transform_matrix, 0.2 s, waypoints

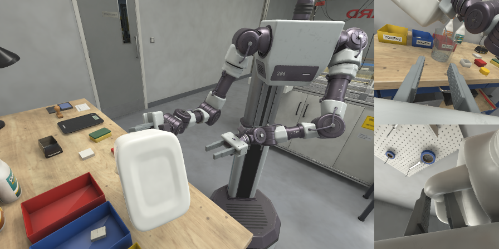R 526 -585 297, 88 -34 33, 40 16 -90, 23. L 357 -358 124, 47 -88 -6, -88 -47 0, 44. Camera 909 -445 552, -87 0 -49, -2 100 3
right matrix: -0.253 0.396 0.883 0.526 -0.928 0.159 -0.337 -0.585 -0.274 -0.904 0.327 0.297; gripper: 0.023
left matrix: 0.027 -0.880 0.474 0.357 -0.054 -0.474 -0.879 -0.358 0.998 -0.002 -0.060 0.124; gripper: 0.044

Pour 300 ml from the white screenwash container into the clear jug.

right matrix: -0.249 0.409 0.878 0.526 -0.927 0.163 -0.339 -0.585 -0.282 -0.898 0.339 0.299; gripper: 0.013
left matrix: 0.024 -0.883 0.469 0.357 -0.056 -0.469 -0.881 -0.358 0.998 -0.004 -0.060 0.124
